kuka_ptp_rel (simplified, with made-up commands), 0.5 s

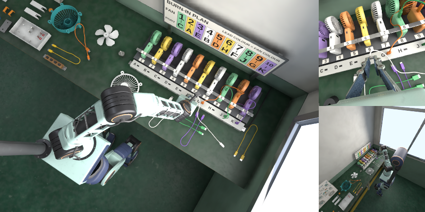R joints 35 43 -9 108 80 26 -114, 520 -323 83, 51 -1 -86, -1 -100 1, 15. Torso joints 373. Base. Camera 203 -339 1232, 16 12 -98, 52 -85 -1

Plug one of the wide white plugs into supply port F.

PTP_REL {A1 0.62, A2 1.25, A3 0.89, A4 -0.28, A5 2.01, A6 -0.74, A7 -2.63}
GRIP(0.0)
